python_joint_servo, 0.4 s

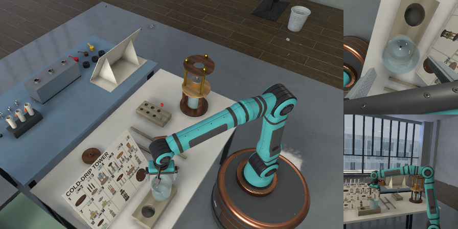R joints -58 7 97 -1 77 110, 411 559 197, 1 -1 -100, 78 63 0, 110. Base. Camera 39 1045 1340, 37 -55 -75, -82 -58 2
arm.servo_j([-1.014, 0.114, 1.688, -0.011, 1.339, 1.911])
arm.gripper.move(0.110)
base.move(0.000, 0.000, 0.000)

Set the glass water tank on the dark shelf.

arm.servo_j([-1.015, 0.119, 1.693, -0.006, 1.326, 1.912])
